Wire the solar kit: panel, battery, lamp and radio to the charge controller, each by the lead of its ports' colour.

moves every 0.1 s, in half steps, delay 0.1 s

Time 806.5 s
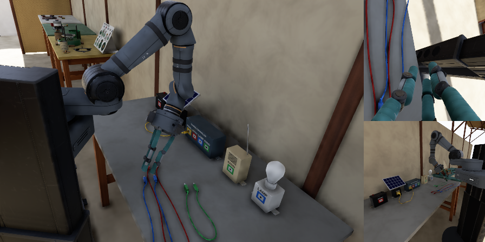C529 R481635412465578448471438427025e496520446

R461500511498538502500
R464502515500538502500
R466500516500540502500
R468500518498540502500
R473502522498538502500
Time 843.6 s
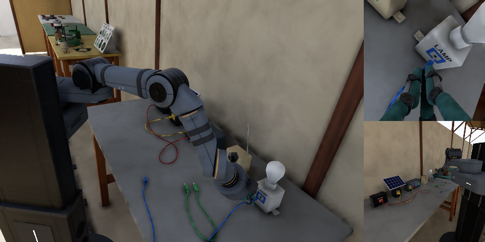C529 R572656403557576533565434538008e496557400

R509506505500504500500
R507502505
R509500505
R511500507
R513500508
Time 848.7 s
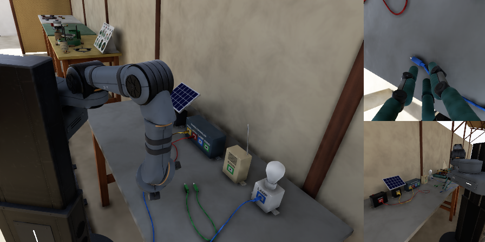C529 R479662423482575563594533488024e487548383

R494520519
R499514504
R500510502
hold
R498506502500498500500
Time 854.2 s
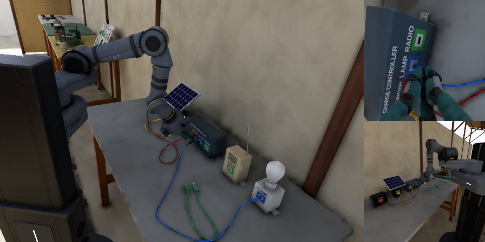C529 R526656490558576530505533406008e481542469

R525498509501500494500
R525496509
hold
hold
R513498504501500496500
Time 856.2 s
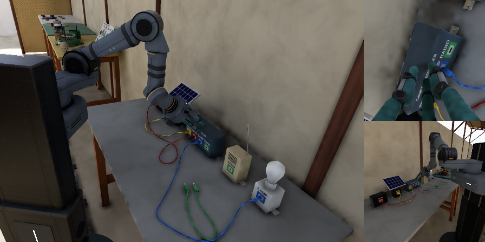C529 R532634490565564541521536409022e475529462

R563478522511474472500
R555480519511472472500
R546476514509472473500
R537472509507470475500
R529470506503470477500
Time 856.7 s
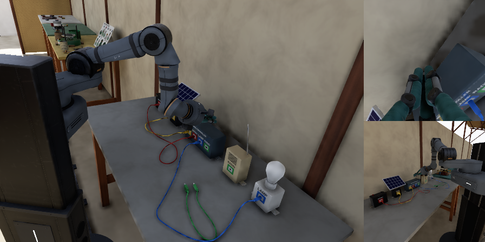C529 R547627495565544561551534421006e483538455

R523470503501470478500
R512474498501468478500
R503480492499466480500
R494488483496466484500
R488496473492466487500
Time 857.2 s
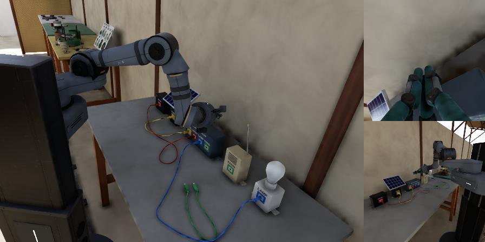C529 R550621495551534579578521441006e488543445

R482506466491466489500
R474514457487466492500
R471524447485468496500
R468530438482470498500
R464536426478470501500
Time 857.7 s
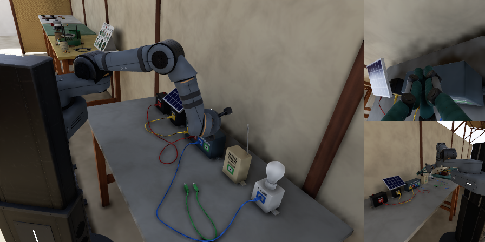C529 R544625483528541587593509465006e493545433

R463540418476472503500
R462544410473476508500
R462546406471480510500
R463542404471484510500
R463540402471486512500
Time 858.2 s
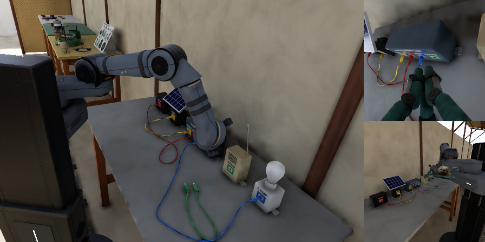C529 R534636460507562578598509485006e495546421

R465542402471490512500
R467546403474492513500
R470548407474494513500
R470552407474496513500
R468556409474498513500
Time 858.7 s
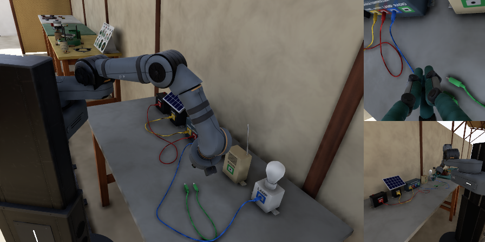C529 R524648433492579561598518489006e494548411

R469556413473500512500
R477542434479502509500
R487526459487502506500
R494512483
hold
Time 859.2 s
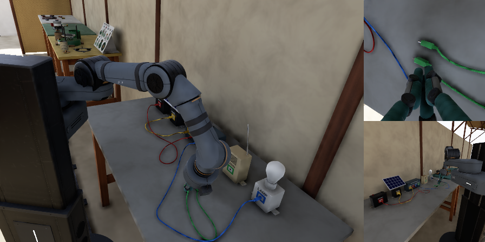C529 R518659416486587547596524485006e494553405

R500500500
hold
R501500504
R505504522498498500500
R509506537496496501500
R507510541496496501500
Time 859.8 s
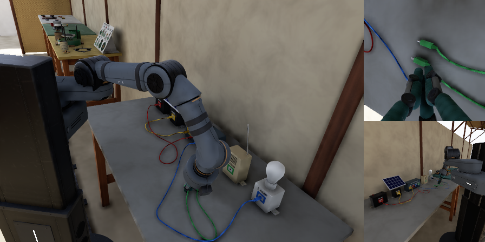C529 R518659416485587546596524485006e495553406

R502512534
R498514518
R499514506
hold
hold
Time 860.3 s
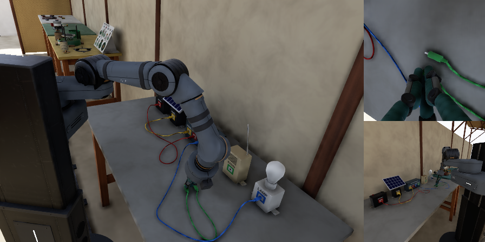C529 R519663425484588544596524487006e496554412

R492504497496500499500
R483506494491500495500
R477506493483500492500
R475510493475500491500
R477516495469498492500
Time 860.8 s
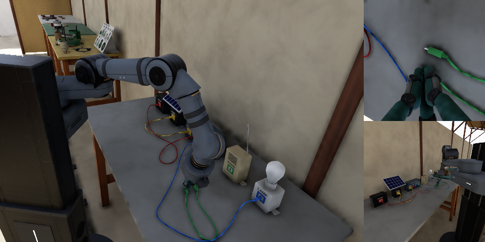C529 R516663424487592538597520485005e494550415

R481516496466498490500
R495510495470500490500
R505502493475500491519
R510498485481500494500
R512498482488500498500
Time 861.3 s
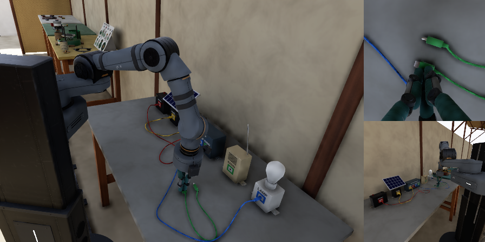C529 R513665422496599512598506481005e488542428

R510498487494500499500
hold
hold
hold
hold
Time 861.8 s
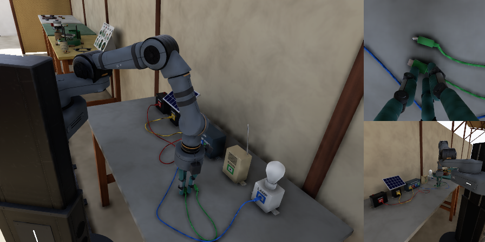C529 R515664420498600507598504481025e488542429

hold
hold
R501502496506502503500
R503504494515506504500
R505504493519508506500
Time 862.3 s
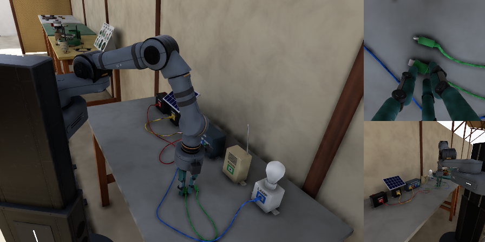C529 R515664420497600508598505481025e489542428

R505504493521508505500
R504506498525506507500
R500508500534502510500
R500506500537500509500
R500504498537500509493
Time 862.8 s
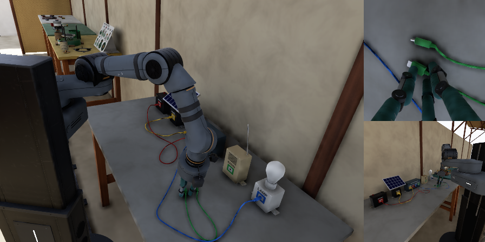C529 R516666419491595530596516478025e492550415

R500502500531500508500
R498502500523500507475
R498506500521500505500
R500506498519502506500
R499506496512502502500
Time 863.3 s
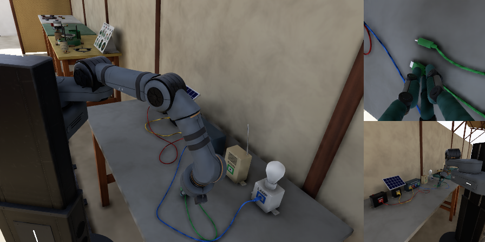C529 R516666418484582554595529484010e495562401

R500502498
R500486500498504500500
R502466504494512501500
R502450516492522501500
R502446530490530501500
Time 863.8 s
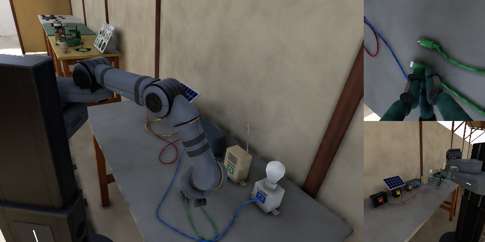C529 R516663418486580559593530481008e494561398

R502456544492534501500
R503468554492536501500
R504480562494536503500
R504488564496536502500
R502496564496536501500
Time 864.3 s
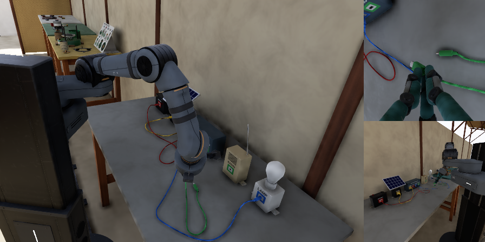C529 R517653431504584554582528450008e487543411

R502498564496536499500
R502498564498536498500
R502498566500536498500
R502498566500536498500
R502498564502536498500
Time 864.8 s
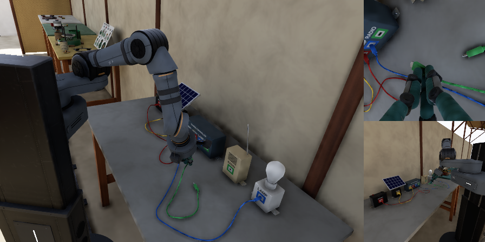C529 R518652446521585548563526427008e480537428

R504500564502536498500
R506500564503536496500
R508504565503538496500
R514508563505538495500
R525516551505536495500
